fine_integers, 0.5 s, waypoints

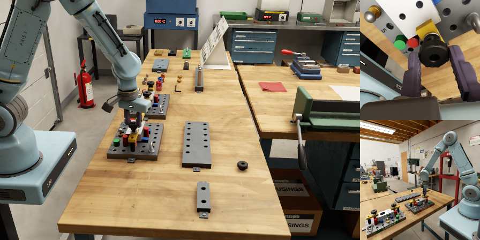R 405 138 105, -1 0 -100, 94 -34 -1, 33. Base. Camera 617 -812 600, -4 89 -45, 100 5 2
40477,13789,10475,-25705,-17977,177,3274,0,0,0

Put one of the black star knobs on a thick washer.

40454,13823,9846,-25707,-17978,179,0,1,-10,-2
